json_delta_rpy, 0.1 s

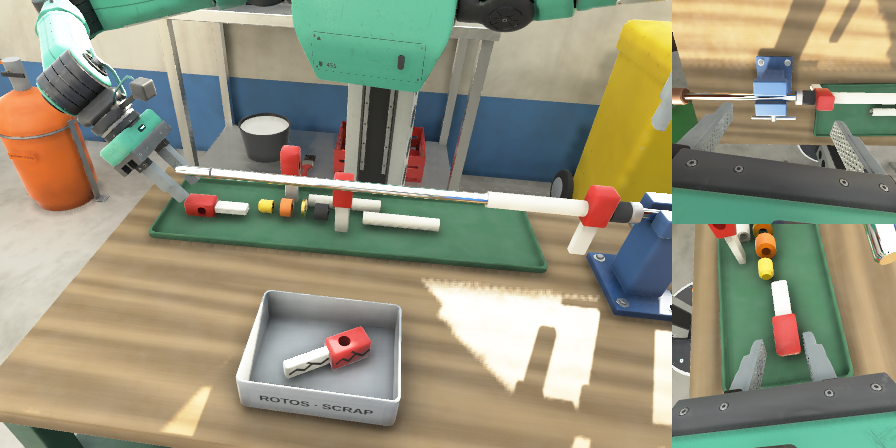R 527 -203 55, -12 63 -77, 98 19 0, 42. L 507 473 264, 0 0 -100, 0 -100 0, 110. Camera 1035 193 454, -76 -21 -62, -29 96 3

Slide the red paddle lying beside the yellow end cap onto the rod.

{"right": {"position": {"x": 0.4, "y": -0.4, "z": -4.4}}}
